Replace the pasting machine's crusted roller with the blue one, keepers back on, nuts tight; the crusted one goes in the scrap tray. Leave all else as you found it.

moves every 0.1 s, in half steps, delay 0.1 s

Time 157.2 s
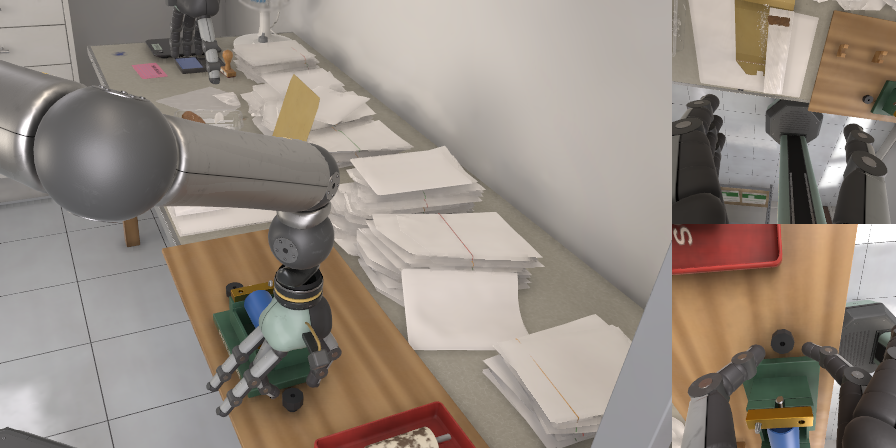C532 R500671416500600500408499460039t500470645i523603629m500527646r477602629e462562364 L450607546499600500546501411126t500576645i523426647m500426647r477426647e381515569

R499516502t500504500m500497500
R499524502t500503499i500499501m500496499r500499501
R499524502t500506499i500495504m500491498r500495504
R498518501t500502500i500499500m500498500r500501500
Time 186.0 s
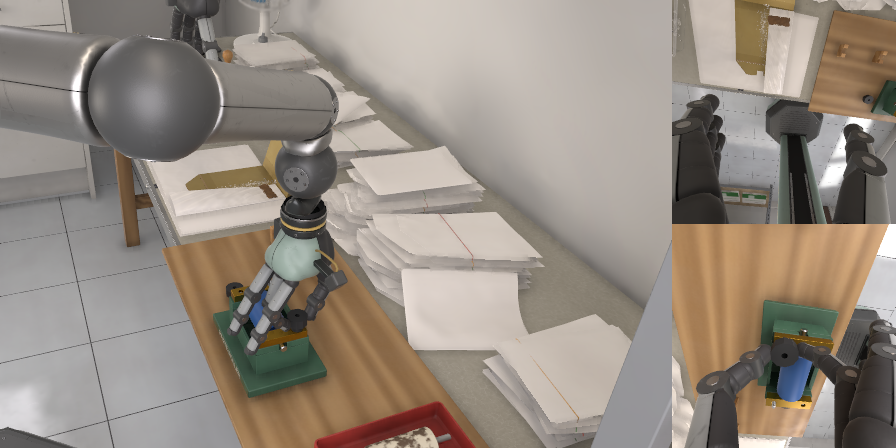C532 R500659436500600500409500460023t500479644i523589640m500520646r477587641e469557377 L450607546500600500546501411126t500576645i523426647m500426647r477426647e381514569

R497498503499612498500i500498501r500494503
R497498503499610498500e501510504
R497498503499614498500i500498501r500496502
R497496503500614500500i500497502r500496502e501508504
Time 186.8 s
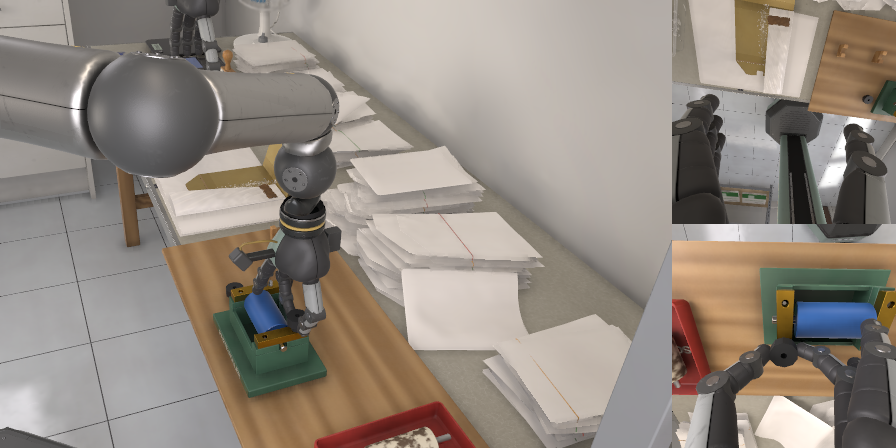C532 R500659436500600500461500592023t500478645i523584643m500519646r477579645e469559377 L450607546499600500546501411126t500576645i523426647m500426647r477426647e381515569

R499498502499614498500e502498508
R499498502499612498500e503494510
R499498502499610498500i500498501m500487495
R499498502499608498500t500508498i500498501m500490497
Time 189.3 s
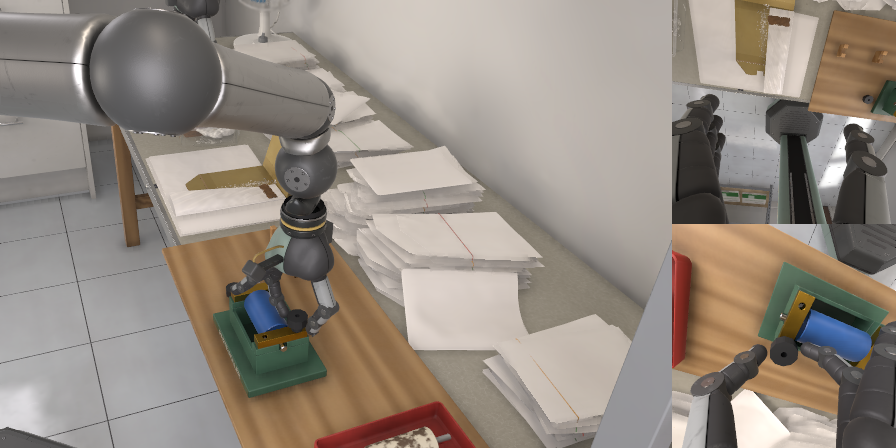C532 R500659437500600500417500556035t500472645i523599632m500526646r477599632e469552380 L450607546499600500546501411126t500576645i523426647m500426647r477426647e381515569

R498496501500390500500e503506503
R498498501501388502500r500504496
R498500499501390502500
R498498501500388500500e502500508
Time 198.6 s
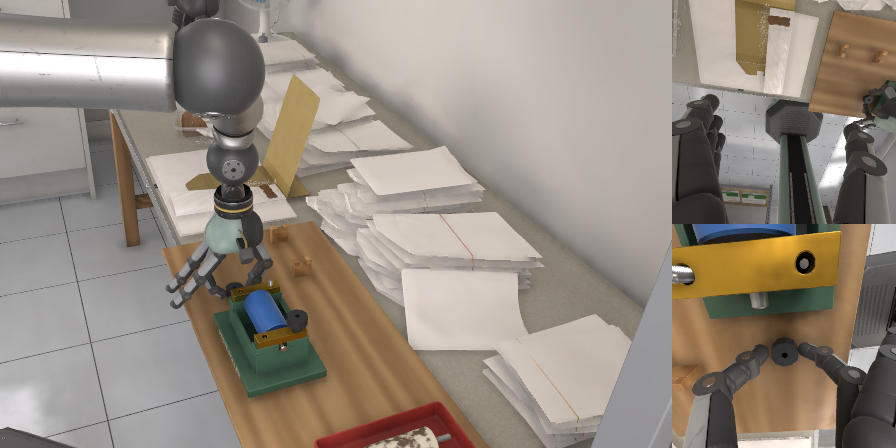C532 R473678476500600499408500461029t500475645i523602630m500522646r477599632e475563416 L450607546500600500546500411126t500576645i523426647m500426647r477426647e380515569

Rt500505500i500501499m500496500
Rt500502499m500497499r500503497
Rt500505498i500499501m500491497r500501499
Rt500509496i500495504m500485494r500498502
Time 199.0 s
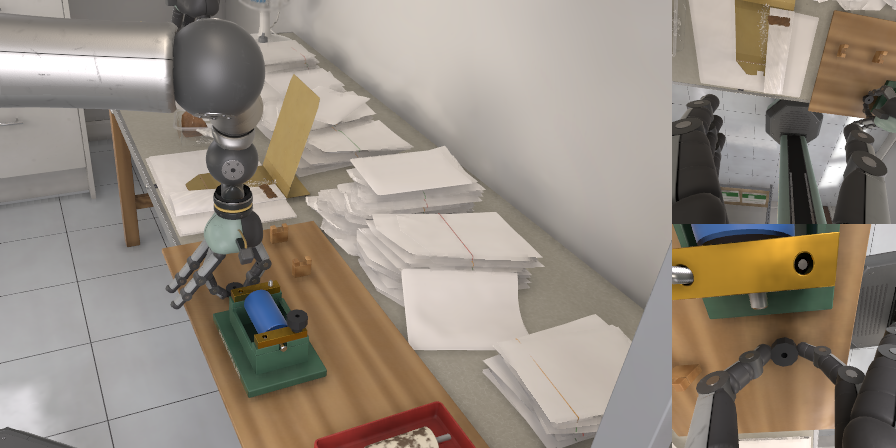C532 R473678476500600499408500461025t500478645i523601631m500521646r477599633e475563416 L450607546500600500546500411126t500576645i523426647m500426647r477426647e380515569

R498488501i500493506m500485495r500495504
R498474501t500510497i500493505m500485495r500494504
R498454499i500494505r500494504
R497438497i500494504r500495504
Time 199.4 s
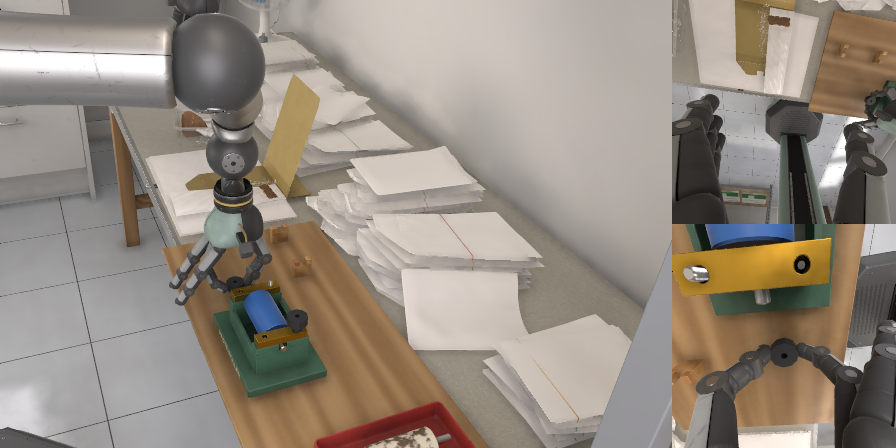C532 R473672476501600500408500461023t500479644i523593637m500519646r477591638e475560414 L450607546499600500546500411126t500576645i523426647m500426647r477426647e380515569

R499426498500498500500i500493504r500493504
R499426498500492500500
R504434493500472500500i500495503e495456489
R515444486498450501500t500509497i500494503r500496502e494454485
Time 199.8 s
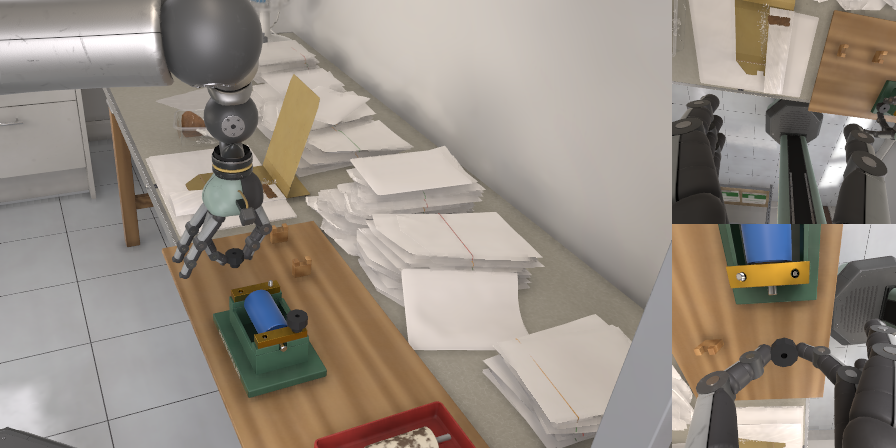C532 R473659476501600500410501456023t500479644i523586641m500519646r477585642e475554411 L450607546499600500546500411126t500576645i523426647m500426647r477426647e380515569

R530464473499432502500r500495502e494466479
R539482462499420502500e495476472
R546492456501418502500i500496502r500496502e495482472
R548498456501418502500
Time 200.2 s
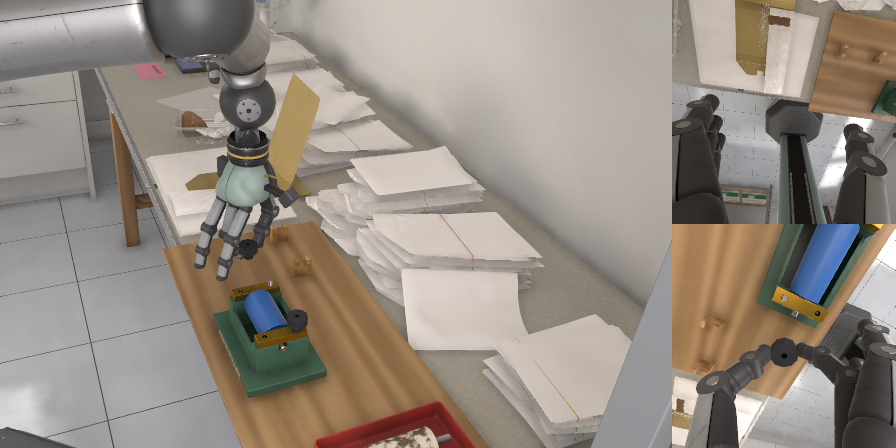C532 R481652469500600500445500416023t500479644i523581644m500519646r477580644e473545406 L450607546500600500546500411126t500576645i523426647m500426647r477426647e381515569

R540500464500438500500
R526502474500462500500
R511506487500482500500
R503510495499494498500
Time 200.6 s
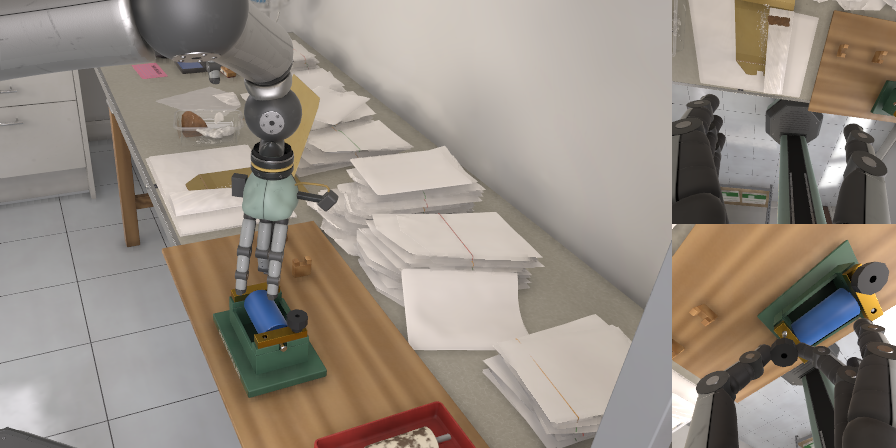C532 R489653462500600500482500402023t500479644i523578645m500519646r477578645e472543400 L450607546500600500546501411126t500576645i523426647m500426647r477426647e381515569

R500508500499498498500e504514505
hold
hold
hold
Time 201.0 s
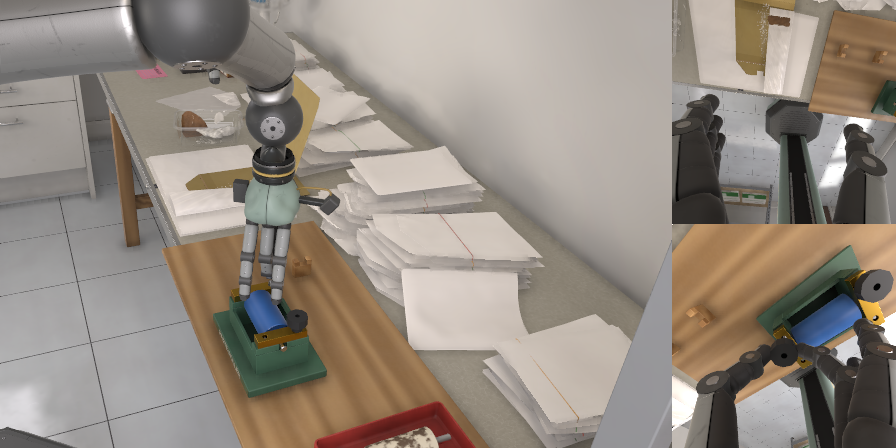C532 R489654462501600500484500401023t500479644i523578645m500519646r477578645e473545400 L450607546499600500546501411126t500576645i523426647m500426647r477426647e381515569

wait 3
R496502501
R496506501
R498508501
R498508499
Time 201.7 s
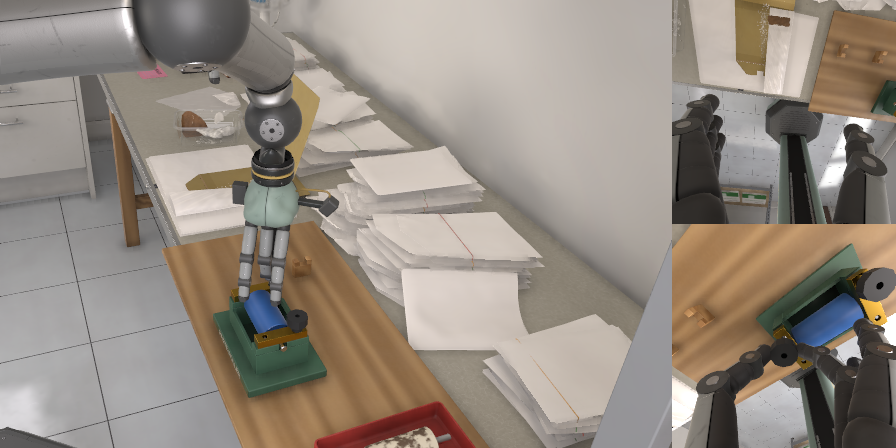C532 R489655462501600500484500401023t500479644i523578645m500519646r477578645e473545400 L450607546500600500546501411126t500576645i523426647m500426647r477426647e381515569

R498508499
R498508501
R498506501
R498504499
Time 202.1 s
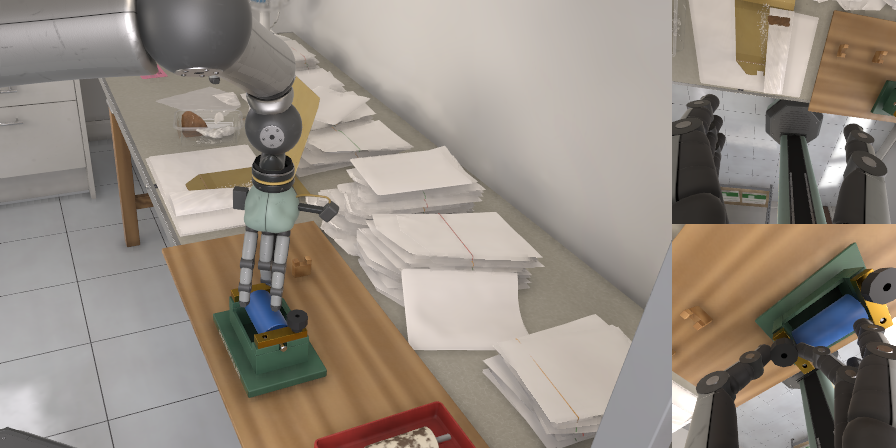C532 R489658462501600500484500401023t500479644i523578645m500520646r477578645e473547401 L450607546500600500546501411126t500576645i523426647m500426647r477426647e381515569

hold
hold
R498500501500530500500
R498500501500564500500
R498498501499588498500
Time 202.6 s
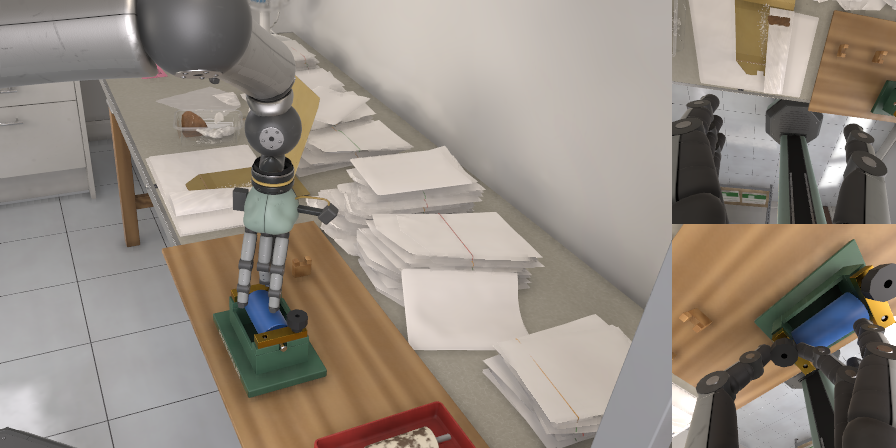C532 R489658462501600500475500403023t500479644i523578645m500519646r477578645e473548400 L450607546500600500546500411126t500576645i523426647m500426647r477426647e381515569

R498498501501602498500
R499498502501604498500e502518493
R499498502501604498500
R499498502499606498500
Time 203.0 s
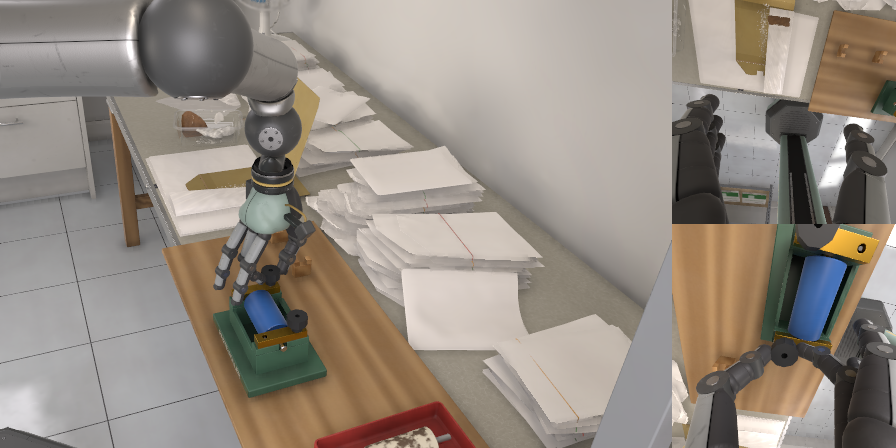C532 R489658462500600500417500444023t500479644i523578645m500520646r477578645e474552398 L450607546500600500546501411126t500576645i523426647m500426647r477426647e381515569

R499498502500606500500
R499498502501606498500e501514498
R499498502501604498500
R499498504501606498500e501508502
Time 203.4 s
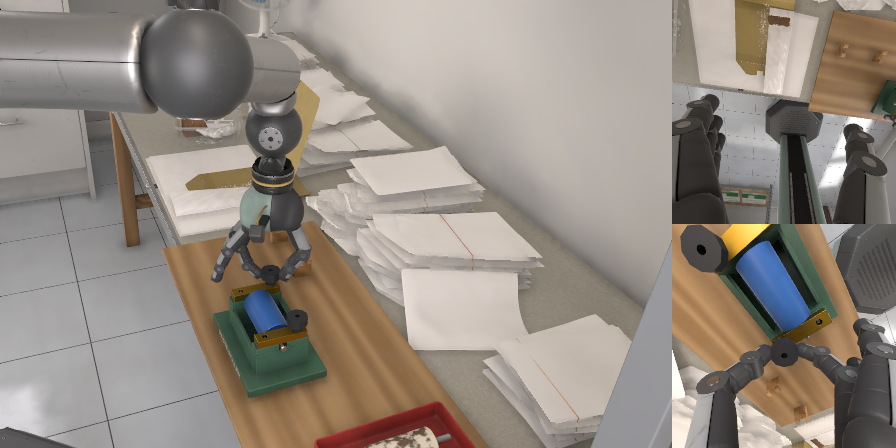C532 R489658462500600499402500521023t500479644i523578645m500520646r477578645e474556397 L450607546500600500546501411126t500576645i523426647m500426647r477426647e381514569

R501498504499608498500e501498510
R501498502499608498500
R501498502501604498500e501504502
R501498502501606498500e500494508
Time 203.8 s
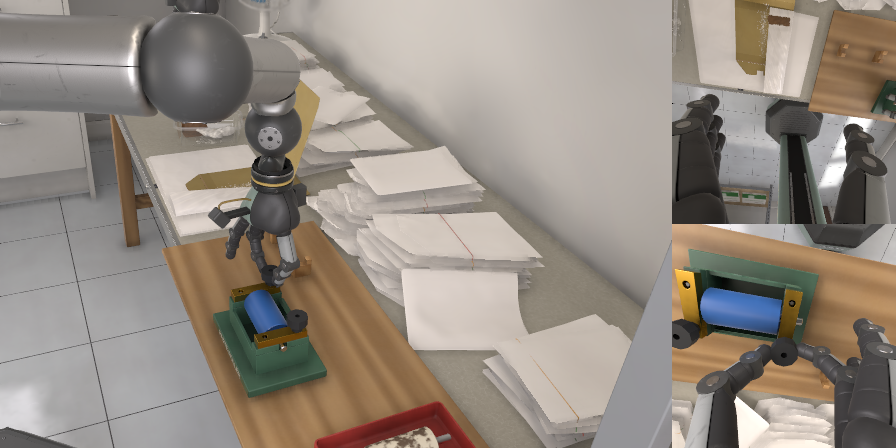C532 R489658462500600499448500585023t500479644i523578645m500519646r477578645e474557397 L450607546500600500546500411126t500576645i523426647m500426647r477426647e381515569

R501498502499606498500
R501498502499606498500e501506504
R501498502499608496500e501496504
R500498500499608496500
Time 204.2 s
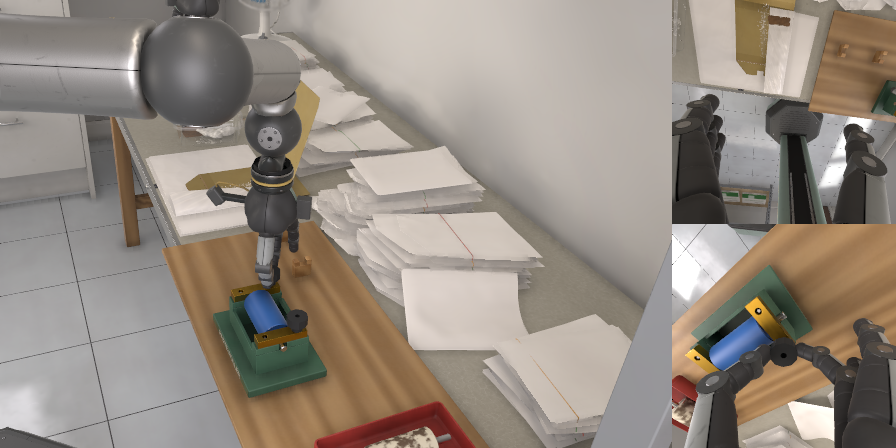C532 R489658462500600500525500597023t500479644i523578645m500519646r477578645e474557397 L450607546499600500546501411126t500576645i523426647m500426647r477426647e381515569

R500498500501602498500t500507498m500489497e501506502
R500498500501592498500t500503499m500496499
R499498498500570500500t500500499m500501500
R499498498500512500500t500500499
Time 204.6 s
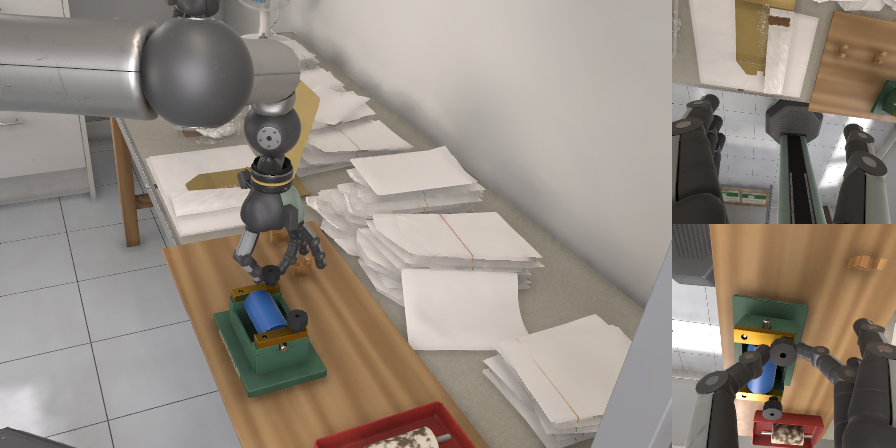C532 R489658462501600500585499552023t500478645i523578645m500519646r477578645e474558396 L450606546500600500546500411126t500576645i523426647m500426647r477426647e381514569

R498500501500454500500t500499500m500501500
R498498501500416500500m500501500
R498498499500400500500t500498500m500503500e499482513
R498498499499396502500t500497500m500504500
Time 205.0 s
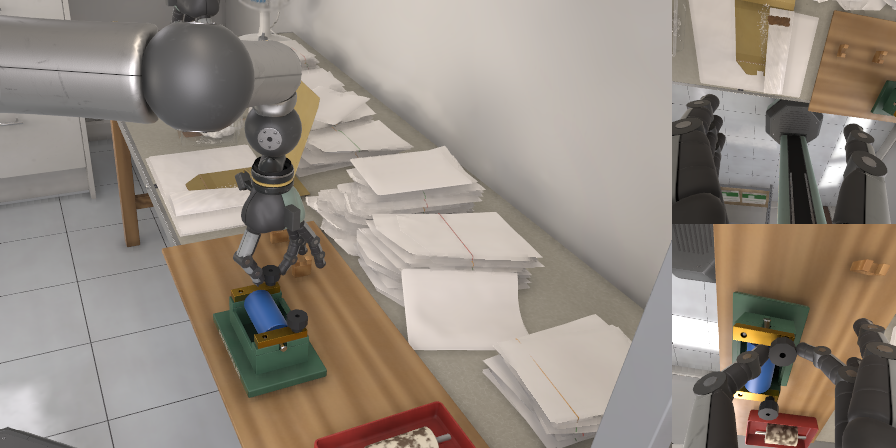C532 R489658462501600500571500570028t500476645i523578645m500521646r477578645e474558396 L450607546499600500546501411126t500576645i523426647m500426647r477426647e381514569

R498498501499392502500
R498498501501394502500i500511494r500511494e500484508
R498498499501394502500i500514492m500502500r500515491
R498498499500394500500i500515491r500519488e499480513
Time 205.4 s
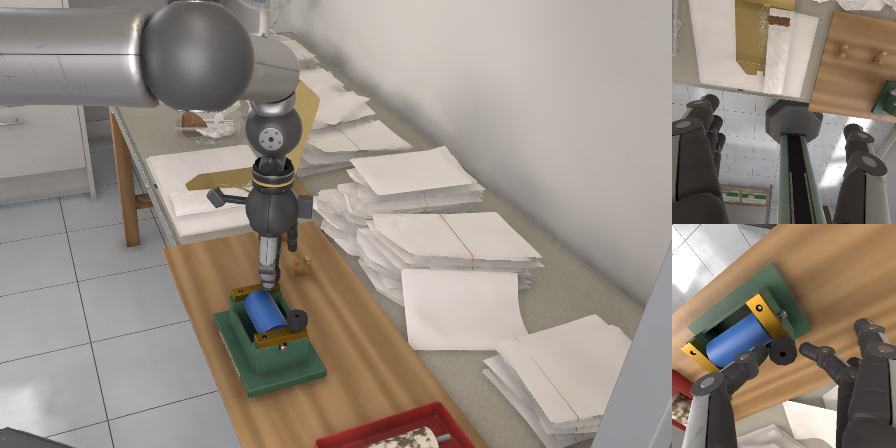C532 R489658462500600500499500600034t500473645i523580644m500524646r477580644e474554398 L450607546500600500546500411126t500576645i523426647m500426647r477426647e380515569

R498498499500394500500i500513491r500514490
R498496501500394500500i500511492r500509493
R498498501499394502500i500508494r500505496e498480517
R498498501499394502500
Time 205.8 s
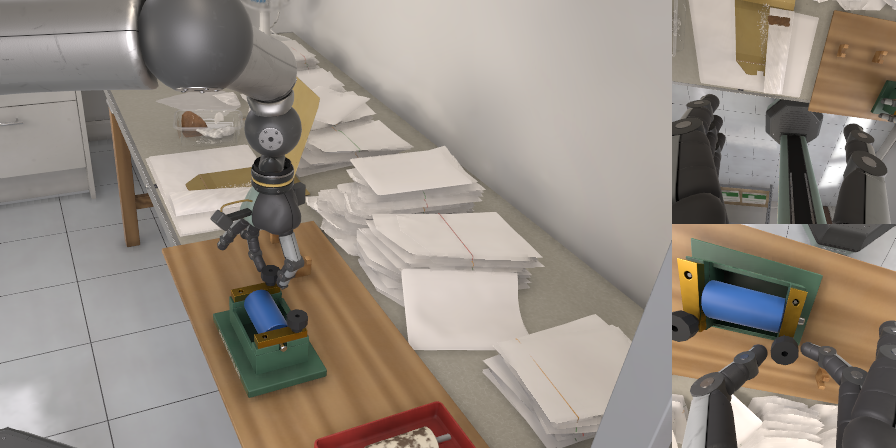C532 R489658462501600500427501568035t500473645i523598633m500526646r477599632e474550399 L450607546500600500546501411126t500576645i523426647m500426647r477426647e381515569

R498498501500394500500e501502504
R498498499500392500500i500501499
R497500497499394502500i500502498e502506506
R498498501501396502500
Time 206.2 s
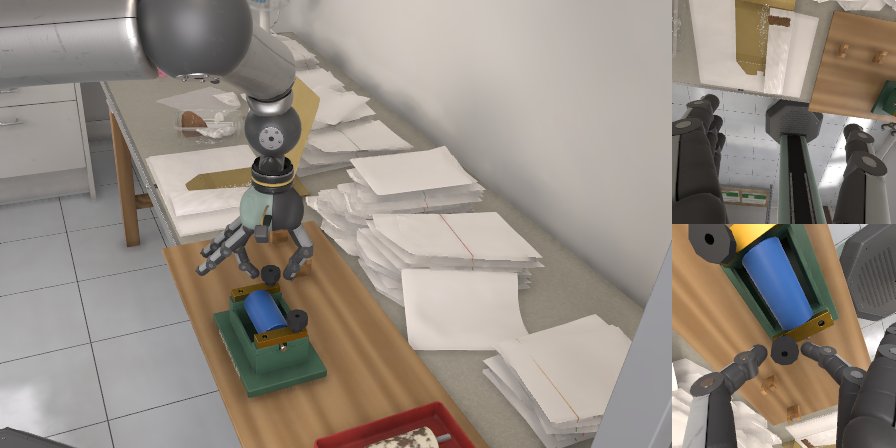C532 R489658462501600500400501493035t500473645i523601631m500526646r477602630e473548400 L450607546500600500546500411126t500576645i523426647m500426647r477426647e381514569

R498498501501394502500t500501500i500502498m500499500r500500499
R498496501500394500500t500505500m500496500e501504504
R496498499500396500500
R498500499499408502500i500502498m500496500
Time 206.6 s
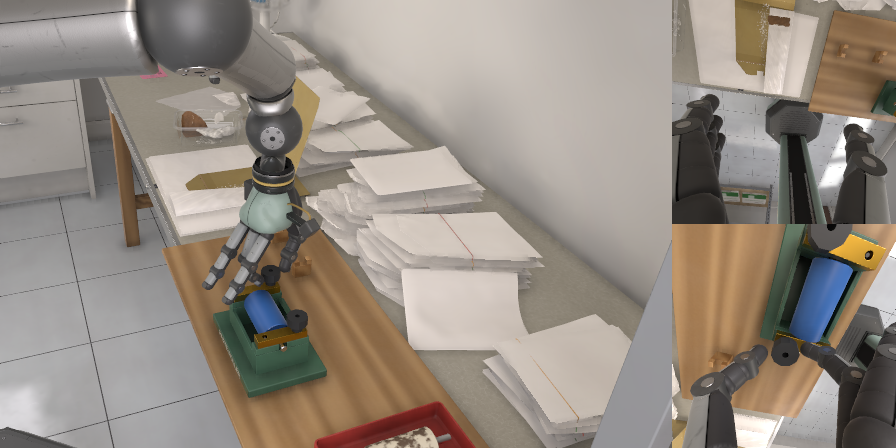C532 R489658462501600500436500423033t500474645i523601631m500525646r477600631e473547400 L450607546500600500546500411126t500576645i523426647m500426647r477426647e381515569

R498498501500428500500t500504500m500496500e502508506
R498498501500488500500t500504500m500496500
R498498499500548500500t500501499i500502498m500497499
R498498501499584498500t500505498i500500499m500492497r500502498
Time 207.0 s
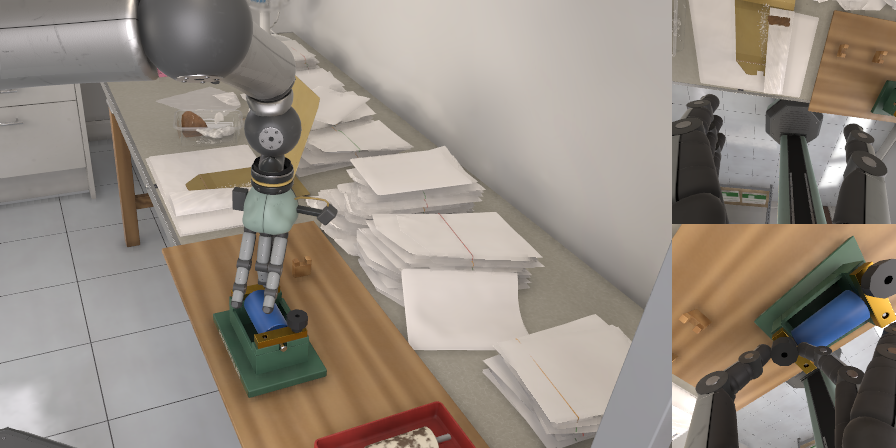C532 R489658462500600500476500403025t500478645i523600631m500521647r477598633e473549400 L450607546500600500546500411126t500576645i523426647m500426647r477426647e381515569

R498500501501600498500t500509497i500497503m500486495r500499501
R498498501501604498500i500495504m500485495r500496503
R498498501499608498500t500509497i500494504m500485495r500495504e502510499
R498498501499606498500i500494504m500485495r500495504
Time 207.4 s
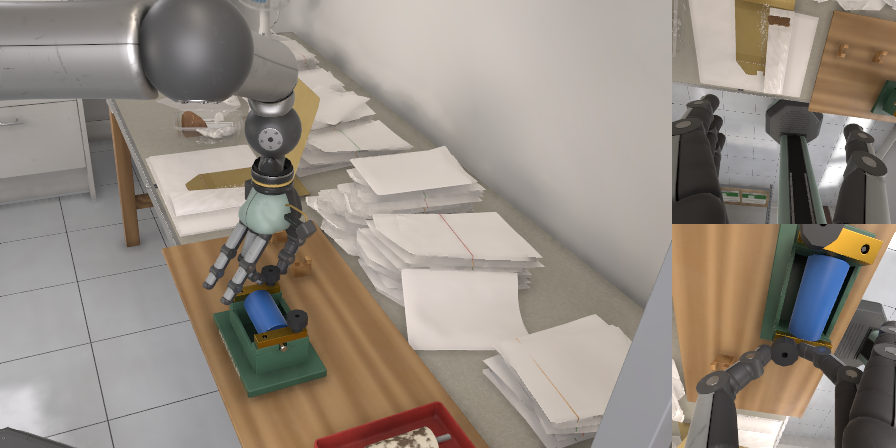C532 R489658462500600500413500451023t500479644i523595636m500520646r477595636e474553398 L450607546500600500546501411126t500576645i523426647m500426647r477426647e381514569

R498498501499606498500i500493504r500495504
R498498501501604498500t500509497i500493504e501514502
R498498501501604498500i500493504
R498498501501606498500i500493504
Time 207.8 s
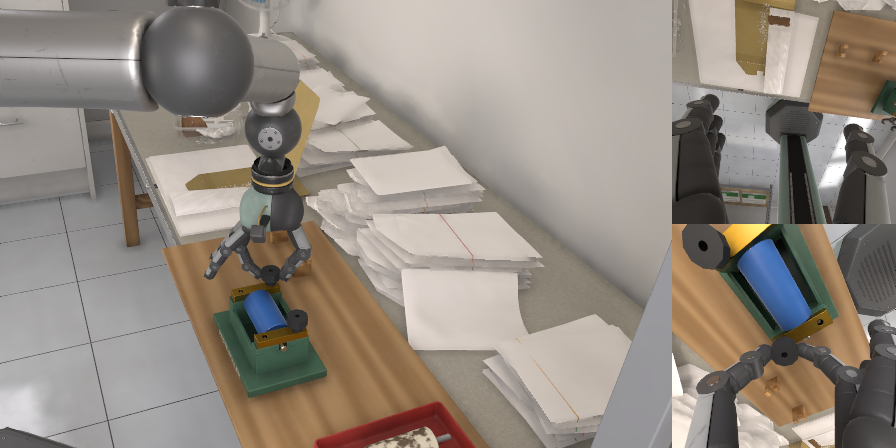C532 R489658462500600499402501519023t500479644i523588640m500520646r477589640e474555397 L450607546499600500546501411126t500576645i523426647m500426647r477426647e381515569

R499498502499606498500i500493503e502500506
R499498502500606500500
R499498502499606498500i500496502e502508506
R498498501501606498500e501500502
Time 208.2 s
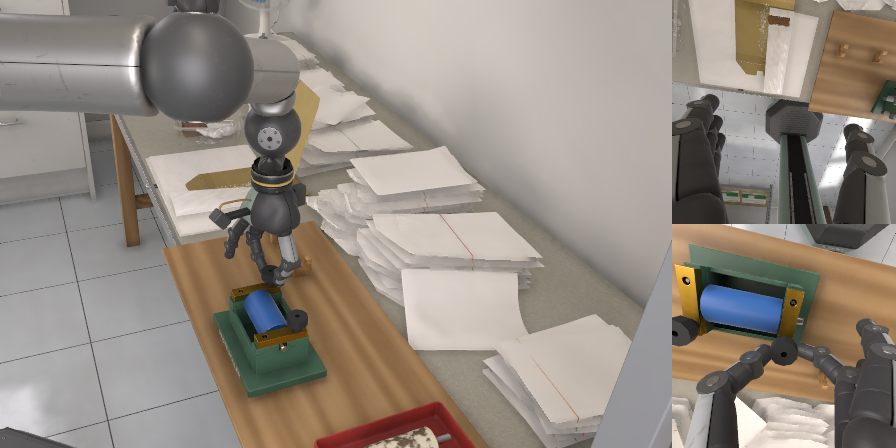C532 R489658462500600499445500584023t500479644i523579644m500519646r477588641e474557397 L450607546500600500546501411126t500576645i523426647m500426647r477426647e380515569

R498498501501606498500
R500498500499606498500e501496510
R500498500499604498500
R498498501499604498500e501504504
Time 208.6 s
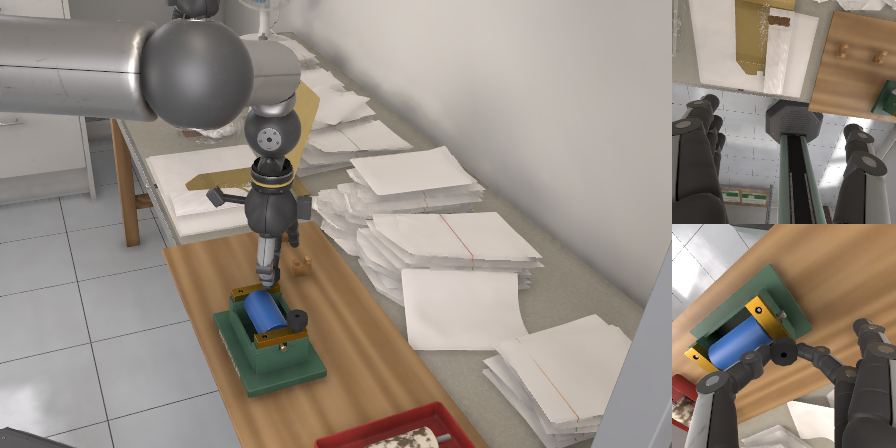C532 R489658462500600500523500597023t500479644i523578645m500519646r477588641e474557397 L450607546499600500546501411126t500576645i523426647m500426647r477426647e381515569

R498498501501604498500t500508498m500490497r500501499e500494508
R498498501501592498500t500503499m500496499r500501500
R498498501502576499500t500499500m500501500
R498498501500544500500r500501499
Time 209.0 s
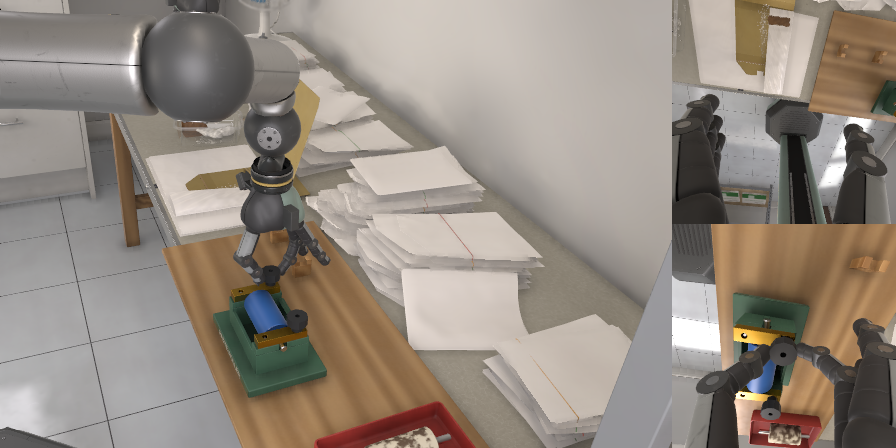C532 R489658462501600500584500554024t500478645i523578645m500519646r477586642e474557397 L450607546500600500546501411126t500576645i523426647m500426647r477426647e381514569

Rt500499500m500501500
Rm500501500r500499501
Rt500497500m500503500r500498502
Rt500497500m500503500r500499501
